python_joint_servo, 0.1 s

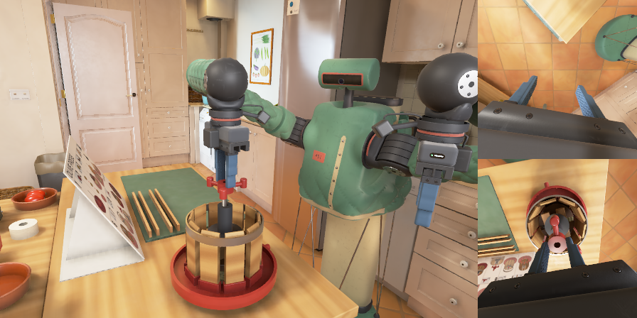R joints 117 6 -101 76 -62 89 -108, 796 184 254, 0 0 -100, 10 100 0, 33. L joints 123 76 -98 111 106 -109 -33, 614 511 261, 0 0 -100, -94 -34 0, 76. Torso joints 545. Base. Camera 1151 674 476, -60 -75 -28, -79 62 2
right.servo_j([2.046, 0.113, -1.768, 1.321, -1.082, 1.554, -1.887])
right.gripper.move(0.033)
left.servo_j([2.151, 1.333, -1.711, 1.945, 1.850, -1.909, -0.571])
left.gripper.move(0.076)
torso.move(0.545)
base.move(0.000, 0.000, 0.000)

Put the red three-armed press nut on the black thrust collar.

right.servo_j([2.046, 0.117, -1.768, 1.322, -1.082, 1.555, -1.889])
right.gripper.move(0.001)
